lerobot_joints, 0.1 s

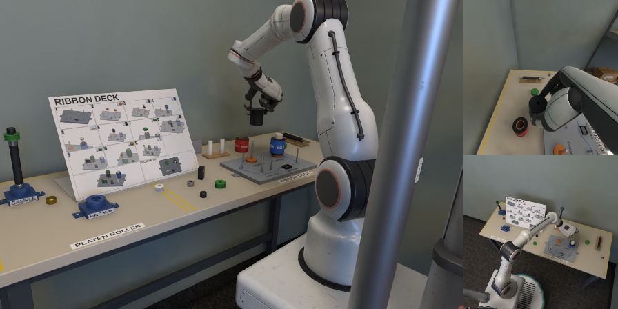R joints 24 26 83 -66 62 107, 677 -423 182, 44 -20 -87, -40 -92 1, 29, tips 21 32 177, 20 100 178, 9 64 89, -14 61 79, -31 60 72. Torso joints 428. Base. Camera -204 604 450, 67 -67 -32, -70 -71 5
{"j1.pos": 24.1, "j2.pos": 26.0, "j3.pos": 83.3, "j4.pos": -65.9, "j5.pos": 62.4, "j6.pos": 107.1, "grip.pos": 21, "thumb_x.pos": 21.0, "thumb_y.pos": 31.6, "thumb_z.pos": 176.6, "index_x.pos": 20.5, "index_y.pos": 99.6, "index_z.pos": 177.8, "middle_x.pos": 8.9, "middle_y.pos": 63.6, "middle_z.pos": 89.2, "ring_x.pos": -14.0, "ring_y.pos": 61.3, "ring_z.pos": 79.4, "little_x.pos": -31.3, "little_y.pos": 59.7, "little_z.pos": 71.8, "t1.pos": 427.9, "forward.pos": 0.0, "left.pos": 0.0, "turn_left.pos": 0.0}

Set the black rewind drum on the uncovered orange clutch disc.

{"j1.pos": 22.0, "j2.pos": 18.1, "j3.pos": 94.5, "j4.pos": -66.6, "j5.pos": 60.1, "j6.pos": 110.5, "grip.pos": 10, "thumb_x.pos": 22.6, "thumb_y.pos": 55.4, "thumb_z.pos": 170.8, "index_x.pos": 23.8, "index_y.pos": 76.8, "index_z.pos": 172.0, "middle_x.pos": 8.9, "middle_y.pos": 63.6, "middle_z.pos": 89.1, "ring_x.pos": -14.2, "ring_y.pos": 61.6, "ring_z.pos": 79.2, "little_x.pos": -30.8, "little_y.pos": 59.7, "little_z.pos": 71.7, "t1.pos": 428.0, "forward.pos": 0.0, "left.pos": -0.1, "turn_left.pos": 0.0}
